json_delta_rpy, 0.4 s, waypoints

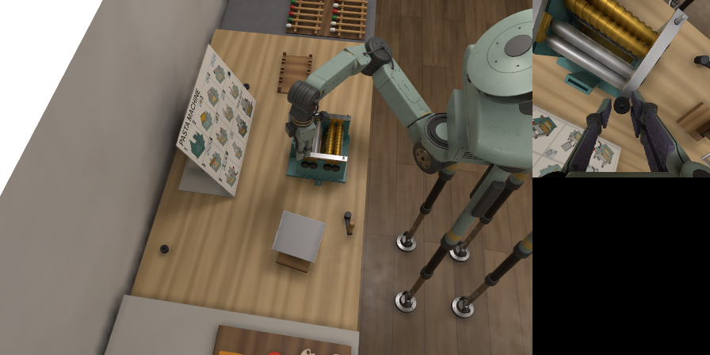R 643 33 145, 0 0 -100, -53 85 0, 31. Base. Camera 583 918 1387, 10 -52 -85, -99 -16 -2

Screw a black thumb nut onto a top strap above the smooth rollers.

{"arm": {"position": {"x": 0.1, "y": 0.4, "z": 0.1}, "rotation": {"roll": -0.1, "pitch": -0.2, "yaw": 11.7}, "grip": 0.00}}
